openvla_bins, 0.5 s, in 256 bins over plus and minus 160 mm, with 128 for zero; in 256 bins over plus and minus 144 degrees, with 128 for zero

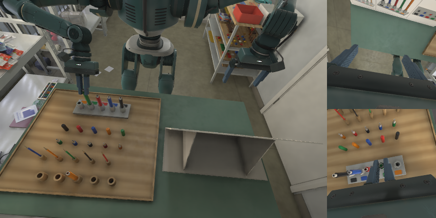R -323 -70 619, -11 94 32, -99 -9 -5, 12. L 293 -106 580, -9 59 80, -99 -10 -3, 110. Base. Camera 1420, 9 -59 -80

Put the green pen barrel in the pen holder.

128 131 131 128 128 128 0 128 128 128 128 128 128 255 128 128 128
